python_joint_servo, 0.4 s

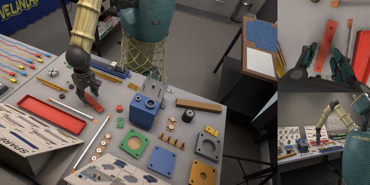R joints 141 6 -22 100 13 -41 -68, 722 -466 48, 0 -1 -100, 60 -80 0, 52. Torso joints 550. Base. Camera 1212 -364 668, -60 18 -78, 19 98 8
arm.servo_j([2.456, 0.112, -0.381, 1.752, 0.229, -0.722, -1.179])
arm.gripper.move(0.052)
torso.move(0.550)
base.move(0.000, 0.000, 0.000)

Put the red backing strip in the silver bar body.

arm.servo_j([2.435, 0.122, -0.374, 1.755, 0.228, -0.695, -1.180])
base.move(0.000, 0.000, -0.001)
